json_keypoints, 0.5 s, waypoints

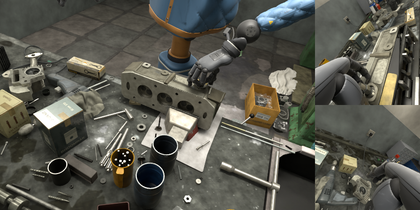R 525 80 366, 0 0 -100, 100 0 0, 96, tips 17 -13 122, 29 106 124, 6 107 125, -18 107 121. L 216 425 170, 3 0 -100, -99 14 -3, 47, tips 17 -7 124, 27 -87 125, 6 -54 109, -13 -40 67. Camera 712 892 647, -42 -61 -68, -87 49 9
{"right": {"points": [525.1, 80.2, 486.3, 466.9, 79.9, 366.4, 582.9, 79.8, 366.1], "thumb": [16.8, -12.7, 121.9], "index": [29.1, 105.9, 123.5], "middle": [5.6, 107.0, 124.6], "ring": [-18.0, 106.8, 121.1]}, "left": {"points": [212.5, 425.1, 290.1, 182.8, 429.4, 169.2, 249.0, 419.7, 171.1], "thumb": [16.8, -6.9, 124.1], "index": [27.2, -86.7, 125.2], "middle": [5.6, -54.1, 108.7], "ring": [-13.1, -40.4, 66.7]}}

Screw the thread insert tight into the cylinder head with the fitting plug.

{"right": {"points": [524.4, 78.8, 486.5, 466.2, 78.5, 366.6, 582.2, 78.5, 366.3]}, "left": {"points": [199.4, 423.5, 304.8, 201.5, 431.1, 183.7, 232.9, 414.1, 188.5], "thumb": [16.8, -22.7, 124.1], "index": [25.2, -69.9, 125.2], "middle": [5.6, -43.9, 74.9], "ring": [-13.1, -40.4, 67.5]}}
